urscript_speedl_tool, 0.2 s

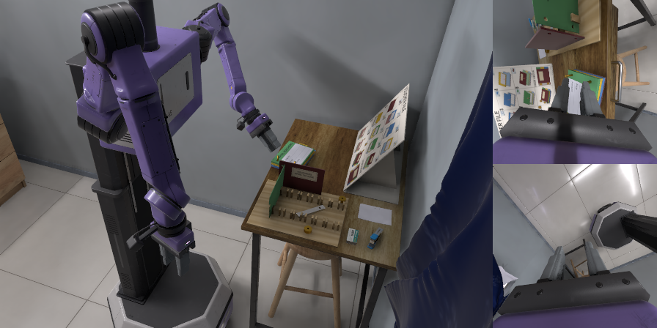R -155 790 644, 0 100 0, -77 0 64, 40. L 118 898 1288, 60 63 -50, -47 78 42, 24. Base. Camera 992, 1 61 80, 100 -1 0

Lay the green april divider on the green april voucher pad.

speedl(in_tool([0.000, 0.000, 0.000, 0.00, 0.00, 0.00]), a=5) # right
rq_move(146) # right
speedl(in_tool([0.064, -0.113, 0.017, 0.42, 0.50, 0.52]), a=5) # left
rq_move(190) # left
set_base([0.000, 0.000, 0.00])
